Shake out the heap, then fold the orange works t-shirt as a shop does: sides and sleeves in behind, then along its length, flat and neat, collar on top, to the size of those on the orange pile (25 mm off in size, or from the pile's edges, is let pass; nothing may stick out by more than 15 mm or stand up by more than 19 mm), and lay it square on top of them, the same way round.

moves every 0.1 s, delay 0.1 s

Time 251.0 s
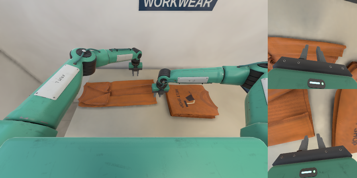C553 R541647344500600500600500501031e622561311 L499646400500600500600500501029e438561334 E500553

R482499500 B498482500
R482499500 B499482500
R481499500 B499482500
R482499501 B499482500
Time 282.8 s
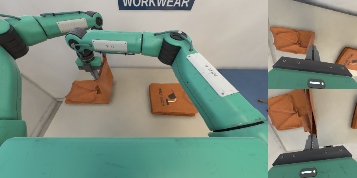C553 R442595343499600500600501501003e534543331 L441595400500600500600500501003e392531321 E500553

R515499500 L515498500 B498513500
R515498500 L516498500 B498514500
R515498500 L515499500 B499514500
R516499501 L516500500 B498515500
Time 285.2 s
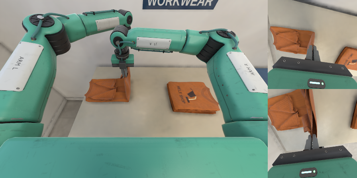C553 R483595348500600500600500501003e575542333 L483595404500600500600500501003e425532331 E500553

R518499501 L517499500 B498517500
R517499500 L516499500 B498516500
R516499500 L516499500 B498516500
R516499501 L516499500 B498516500
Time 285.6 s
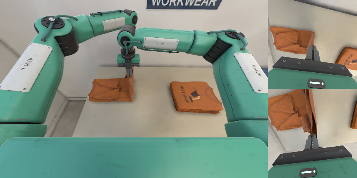C553 R491595349500600500600500501003e582543332 L490595405500600500600500501003e432534332 E500553

R515499501 L516499500 B498516500
R514499501 L514499500 B498515500
R514499500 L514499500 B498514500
R514499500 L514499500e521503498 B499514500
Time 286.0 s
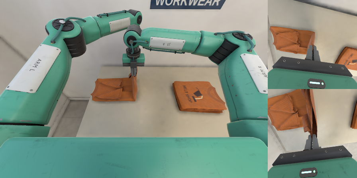C553 R497595350500600500600500501003e587543330 L496595406500600500600500501003e439535332 E500553

R513499500 L514499500 B499513500
R512499501 L512498500 B499512500
R512499501 L511499500 B498512500
R511499500 L511499499 B498512500
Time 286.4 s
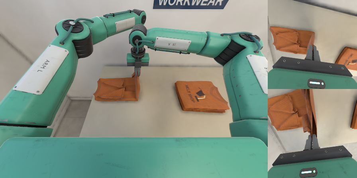C553 R502595351500600500600500501003e592544329 L502595407500600500600500501003e446536332 E500553

R510499499 L509499499 B499511500
R509499499 L509499499 B499510500
R509499500 L508499500 B499509500
R508499501 L508500499 B499508500
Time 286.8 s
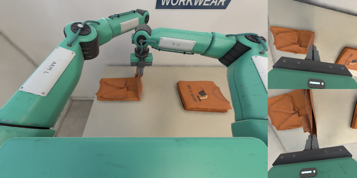C553 R507595351500600500600500501003e596544327 L506595407500600500600500501003e451537332 E500553

R507499499500500500500 L507498498 B499508500
R506499499 L506499498 B499507500
R505499499 L504499499 B499506500
R504499500 L503499499 B500505500
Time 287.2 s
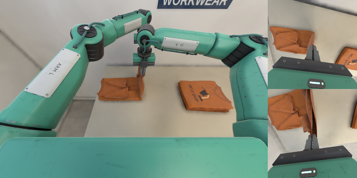C553 R510595351500600500600500501003e599544326 L509595408500600500600500501003e456539331 E500553

R504499500 L504499498 B500505500
R503499500 L503499498 B500504500
R502499499 L500499498
R501499498 L500499497 B499502500
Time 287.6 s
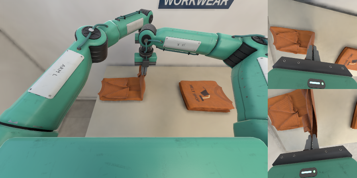C553 R511595352500600500600500501003e600544325 L511595408500600500600500501003e459540330 E500553

hold
hold
hold
hold
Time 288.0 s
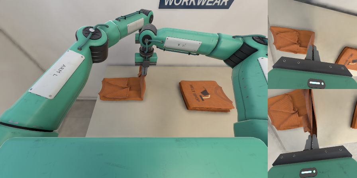C553 R512595352500600500600500501003e600544325 L511595408500600500600500501003e459540330 E500553

L499499498
hold
hold
hold
hold
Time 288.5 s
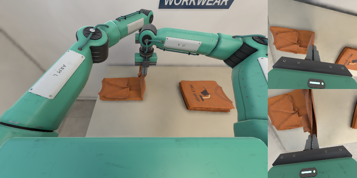C553 R512595352500600500600500501003e600544325 L511595408500600500600500501003e460540330 E500553

hold
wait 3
B500504500
B500517500
B500531500
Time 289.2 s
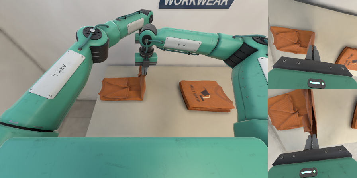C553 R511595352500600500600500501003e600544325 L511595408499600500600501501003e459540330 E500553

B499540499
B499535500
B500523500
hold
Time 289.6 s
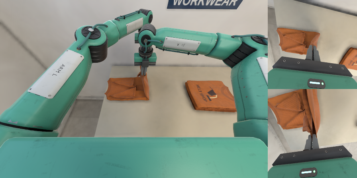C553 R512595351501600500600499501003e603544325 L511595408501600500600499502003e462540330 E500553

hold
hold
hold
hold
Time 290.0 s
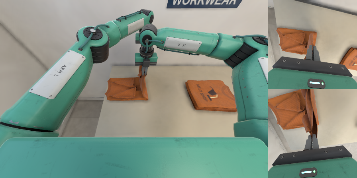C553 R511595352499600500600501501003e599544325 L511595408499600500600501501003e458540330 E500553

hold
hold
hold
hold
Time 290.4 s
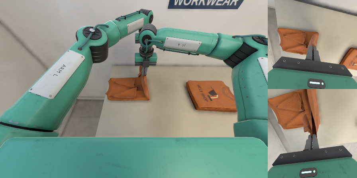C553 R512595352500600500600500501003e601544325 L511595408500600500600500501003e460540330 E500553

hold
R495500498 L492500497
R490502498 L486502497
R484505497 L480505497
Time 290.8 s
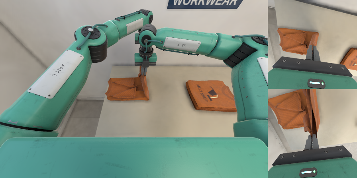C553 R511595351500600500600500501003e599544325 L510595408499600500600501501003e458540330 E500553

R480506497 L477507496500500499500
R479509497 L476509497
R479511497 L477511497
R480514498 L479514497
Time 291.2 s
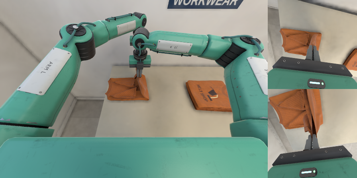C553 R503599351500600500600500501003e594546328 L501599407500600500600500501003e446539332 E500553

R482515499 L481515498
R482516499 L482516498e488506502
R483517498 L482517498
R483517498501499500500 L483516498
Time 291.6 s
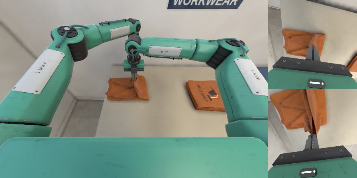C553 R496606350500600500600500501003e587549330 L494606407500600500600500501003e437541333 E500553

R483517499 L482517499
R482517499 L483517499
R482518498 L483517498
R483517499 L483517498
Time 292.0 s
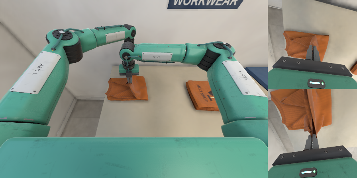C553 R489613351500600500600500502003e580553332 L487614407500600500600500501003e431543334 E500553

R483517498 L483516499
R483517499 L483517499
R482517499 L483517498
R483516499 L482516498e491506499
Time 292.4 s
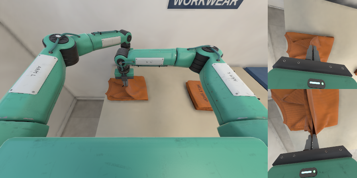C553 R481621350500600500600500502003e573557334 L480621407500600500600500501003e425547334 E500553

R483516498 L482515499e492507499
R482516498 L482516499
R482517498 L482517498
R482516499 L482516499
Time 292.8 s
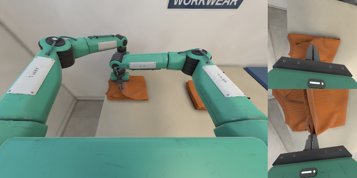C553 R474628350500600500600500502003e566561334 L472628407500600500600500501003e420549333 E500553

R483516499 L482516499
R483516499 L482516498
R483516498 L484516498
R487512499 L487512499
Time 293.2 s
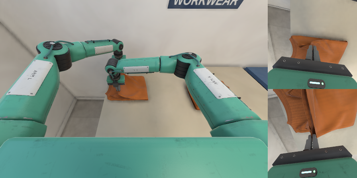C553 R467635350500600500600500502003e558566334 L465635406500600500600500501003e415553332 E500553

R491509498 L490508499
R496504499
L499501498
hold
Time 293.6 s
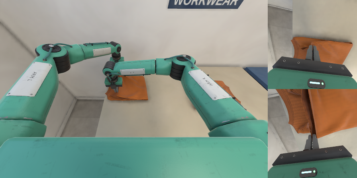C553 R463639350500600500600500502003e553568333 L461639406500600500600500501003e412556332 E500553

hold
hold
hold
L500498499
R500499499
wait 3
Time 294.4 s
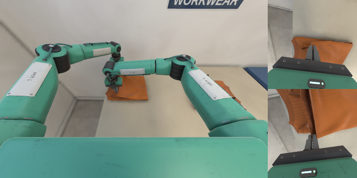C553 R463639350500600500600500502003e553568333 L461638407500600500600500501003e412556332 E500553

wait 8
R498498499 L497499498
R494498499 L493499498e499498500
R489499498 L488499499
R486499498 L485498499
R485499498 L484498498
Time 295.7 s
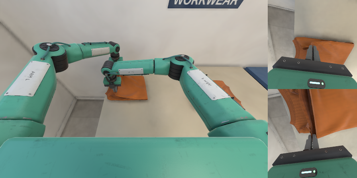C553 R460638350500600500600500502003e550568333 L458638407500600500600500501003e410554331 E500553

R486499498 L484499498
R489499497 L487499498
R493499498 L492499498
L496498499
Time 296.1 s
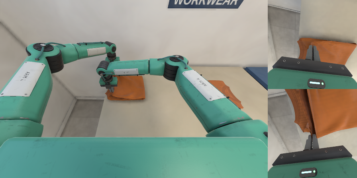C553 R455638350500600500600500502003e545568333 L452638406500600500600500501003e406554330 E500553

L500498499
hold
hold
hold
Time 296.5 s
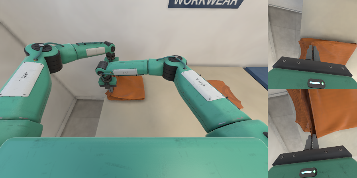C553 R454638349500600500600500502003e544569332 L450638406500600500600500501003e405554330 E500553

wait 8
R499502499 L499502498
R497506499 L497506498
R495510499 L495510498
R494512499 L494511499
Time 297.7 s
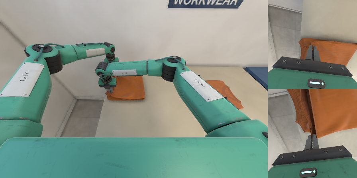C553 R453640350500600500600500502003e543569332 L449640406500600500600500501003e404555330 E500553

R494513499 L493513498
R495513498 L494514498
R495513499 L494514498
R495514499 L495513498
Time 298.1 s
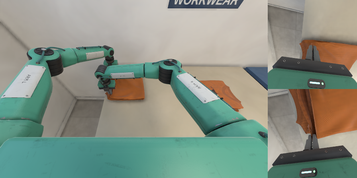C553 R450646350500600500600500502003e540572331 L447646406500600500600500501003e404558329 E500553

R495514498 L495514497e503509500
R495514498 L495514498e504509500
R496514499 L495514498e504510500
R496514499 L495513498e504511500
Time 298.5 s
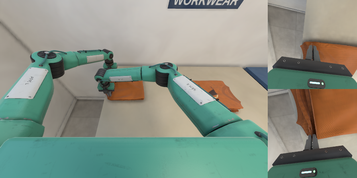C553 R448653350500600500600500502003e536576330 L444653405500600500600500501003e403562329 E500553

R497511499 L496511498
R498507499 L498507498
R500503499
hold
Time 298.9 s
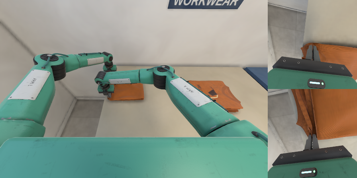C553 R446657349500600500600500502003e534579328 L443658405500600500600500501003e403565329 E500553

L501499499
hold
hold
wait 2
R499500499500500500510 L498499499501500500510
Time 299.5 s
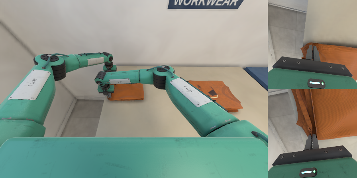C553 R446657349500600500600500502003e534579328 L443658405500600500600500501003e403565329 E500553

R497500499500500500519 L496500499501500500519
R495500499 L494499499
R494499498500500500510 L495499498500500500510
R495499498 L495498498
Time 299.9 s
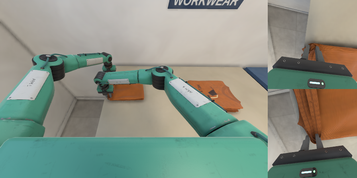C553 R444658350500600500600500502031e532580328 L441658405500600500600500501031e402565328 E500553

R496499499500500500504 L496499498500500500504
R497499499 L497499499
R498498499 L498499499
R499498499
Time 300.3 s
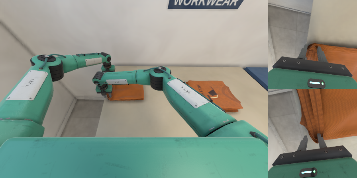C553 R442658349501600500600499502036e530580327 L439658405501600500600499501036e401565328 E500553

hold
hold
hold
R499499499 L498498499
R495498499 L495497499
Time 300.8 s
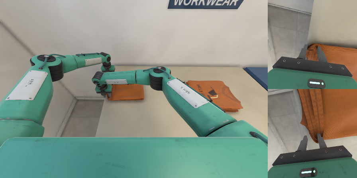C553 R442658349501600500600499502036e529580327 L439658405501600500600499501036e401565328 E500553

R492497499 L492496498
R491495498 L490495498
R491493498 L490493499
R491491499 L491491499
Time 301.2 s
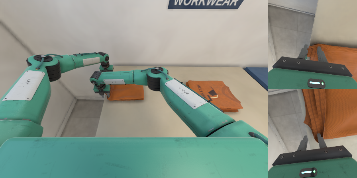C553 R439657349501600500600499502036e526579326 L435657405501600500600499501036e398565327 E500553

R493490500 L493490499
R495489499 L495489499
R498488498 L499487499e502493502
R501487499 L502486498
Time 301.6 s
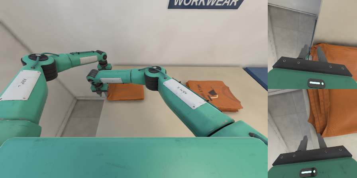C553 R435653349501600500600499502036e523578325 L432653405501600500600499501036e396563326 E500553

R504487500 L504487498
R505488499 L504488499
R505491499 L504490499
R504493499 L504493499
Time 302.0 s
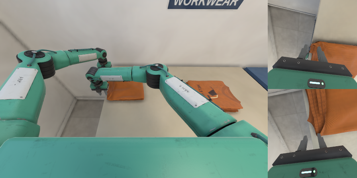C553 R436648349501600500600499502036e524575326 L433648405501600501600499501036e395559326 E500553

L502496498
hold
L501498499
L501498499
hold
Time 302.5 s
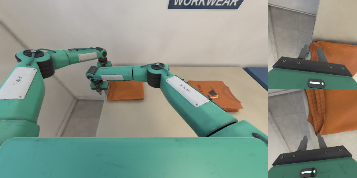C553 R437647349501600500600499502036e525574327 L433647405501600500600499501036e395558326 E500553

hold
L506499495
L511499490500500500495
L517499485
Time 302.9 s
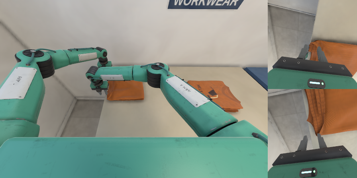C553 R437647349501600500600499502036e525574327 L435647404501600500600499501036e395558326 E500553

L520499482500500501490
L522500481
L523500481500500500484e505497503
L523500482
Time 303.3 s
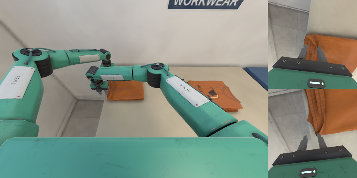C553 R437647349501600500600499502036e525574327 L443648397500600500600500501036e394557326 E500553

L524501483500500500489
L524504483
L523505485
L515504490e511497505
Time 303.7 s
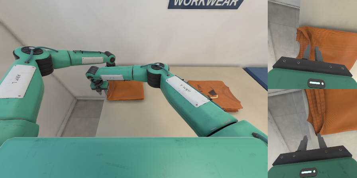C553 R437647349501600500600499502036e525574327 L452649391500600500600500501017e396555327 E500553

Re498502499 L506501496e511489504
L502498499500500500497e510486503
L507503496
L515508492
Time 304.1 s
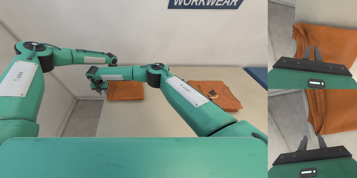C553 R437647349501600500600499502036e525574327 L455650389500600500600500501014e399551328 E500553

L515509491e510504503
L508503495e513493504
Le516482504
Le517482504
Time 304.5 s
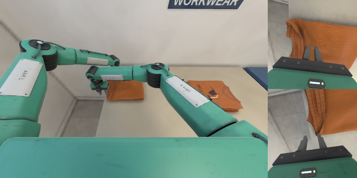C553 R437647349501600500600499502036e525574326 L459653387500600500600500501014e403550329 E500553

L501500499500500500497e515487503
L501510498500500500497e513501504
L501518497e510511504
L498517496e507510503
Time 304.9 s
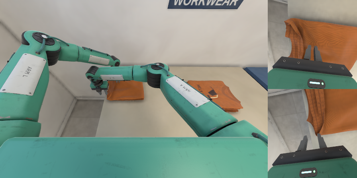C553 R437647350501600500600499502036e525574327 L459656387500600500600500501011e409544331 E500553

L495511497e502507501
Le501505501
hold
hold
